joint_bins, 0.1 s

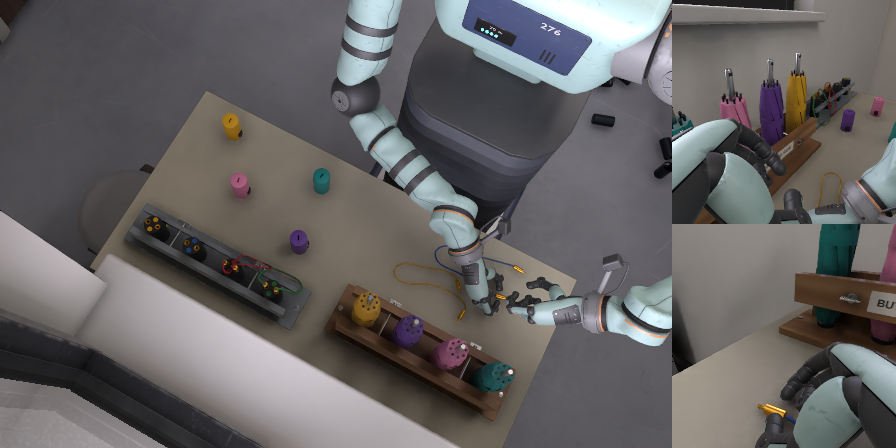R joints 35 5 -63 80 21 -40 89, 378 195 6, -18 67 -72, 97 26 0, 8, tips 15 24 91, 15 54 92, 6 37 62. L joints 19 63 -19 113 120 -63 25, 399 195 180, -35 -61 -71, -87 50 0, 8, tips 15 -25 90, 15 -54 91, 5 -36 62. Torso joints 265. Base. Camera 754 12 1312, -26 -12 -96, -48 88 2

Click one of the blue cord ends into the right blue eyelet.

128 127 128 126 127 130 127 27 128 128 128 128 128 128 128 128 128 128 128 128 128 128 128 128 27 128 128 128 128 128 128 128 128 128 128 128 128 128
